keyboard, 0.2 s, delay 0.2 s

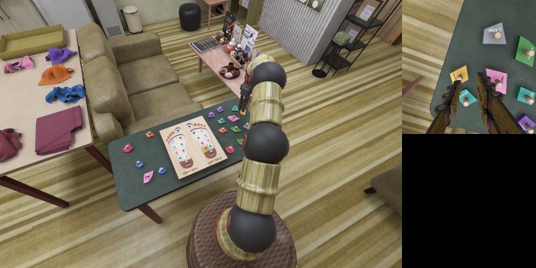R 275 883 812, -1 100 -1, -67 -1 -74, 28. Base. Camera 967, 0 83 56, 100 0 0

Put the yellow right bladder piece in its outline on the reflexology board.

> d1 f3 w1
